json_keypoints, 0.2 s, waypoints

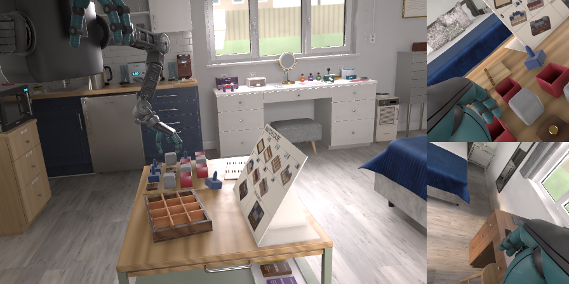R 598 -448 606, 0 0 -100, 100 0 0, 96, tips 15 -12 123, 21 106 124, 4 106 125, -13 107 122. L 176 369 120, 5 -2 -100, -96 -26 -4, 63, tips 15 -8 124, 23 -86 125, 7 -86 125, -10 -40 66. Base. Camera 1032 -936 590, -42 87 -28, 91 41 -7
{"right": {"points": [598.0, -448.2, 726.4, 539.8, -448.0, 606.5, 655.8, -447.8, 606.3], "thumb": [15.0, -12.0, 123.1], "index": [21.1, 105.6, 124.2], "middle": [4.0, 106.3, 125.3], "ring": [-12.5, 106.7, 121.6]}, "left": {"points": [170.1, 370.7, 239.6, 136.1, 357.9, 118.0, 216.2, 379.6, 121.7], "thumb": [14.8, -7.9, 124.2], "index": [23.3, -85.8, 125.3], "middle": [6.6, -86.0, 124.9], "ring": [-9.8, -40.5, 66.1]}, "base": [0.0, 0.0, 0.000]}

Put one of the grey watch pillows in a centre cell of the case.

{"right": {"points": [597.9, -447.8, 726.4, 539.9, -447.8, 606.4, 655.9, -447.8, 606.5], "thumb": [14.9, -12.0, 123.1]}, "left": {"points": [109.2, 457.8, 239.5, 77.9, 439.8, 117.9, 151.7, 477.1, 121.5], "thumb": [14.8, -8.0, 124.3], "index": [23.2, -85.1, 125.6], "middle": [6.6, -86.1, 124.9], "ring": [-9.9, -40.5, 66.2]}, "base": [0.1, 0.1, -0.001]}
